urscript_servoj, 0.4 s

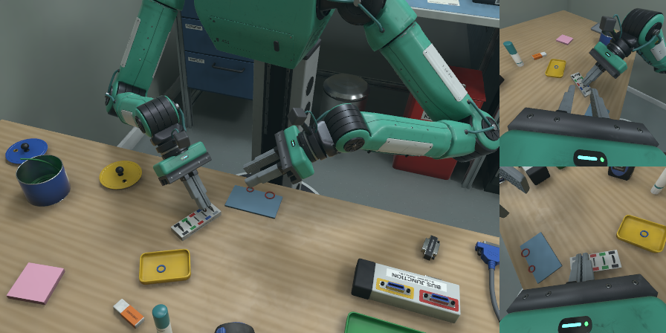R joints 30 12 -46 108 -137 77 -12, 525 83 49, 23 63 -74, 94 -34 0, 1. L joints 8 52 -16 132 -109 52 -17, 485 177 141, 46 -73 -50, -85 -53 -1, 31. Torso joints 668. Camera 1065 454 740, -67 -32 -67, -45 89 2
servoj([0.5276, 0.2121, -0.7989, 1.8917, -2.3882, 1.3510, -0.2165]) # right
rq_move(252) # right
servoj([0.1356, 0.9051, -0.2864, 2.3067, -1.9012, 0.9063, -0.2907]) # left
rq_move(183) # left
set_torso([0.668])

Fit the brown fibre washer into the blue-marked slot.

servoj([0.5266, 0.2141, -0.8016, 1.8783, -2.3806, 1.3402, -0.2328]) # right
rq_move(255) # right
